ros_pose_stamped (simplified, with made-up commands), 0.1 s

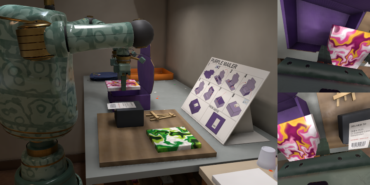R 361 90 956, -1 6 -100, 1 -100 -6, 0. L 362 261 958, 1 -8 -100, 2 -100 8, 0. Base. Camera 231 -1026 1237, 17 95 -26, 98 -18 1
right_pose: {position: {x: 0.3615, y: 0.0898, z: 0.9560}, orientation: {x: -1.000, y: -0.007, z: 0.003, w: 0.030}}
right_gripper: {position: 0.0000}
left_pose: {position: {x: 0.3619, y: 0.2605, z: 0.9575}, orientation: {x: 0.999, y: 0.008, z: 0.007, w: 0.038}}
left_gripper: {position: 0.0000}
base: {forward: 0.0000, left: 0.0000, turn_left: 0.000}

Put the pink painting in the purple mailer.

right_pose: {position: {x: 0.3678, y: 0.1456, z: 0.9575}, orientation: {x: -0.999, y: -0.014, z: -0.003, w: 0.042}}
left_pose: {position: {x: 0.3658, y: 0.3080, z: 0.9570}, orientation: {x: 0.999, y: 0.008, z: 0.005, w: 0.042}}
base: {forward: 0.0002, left: -0.0003, turn_left: 0.000}
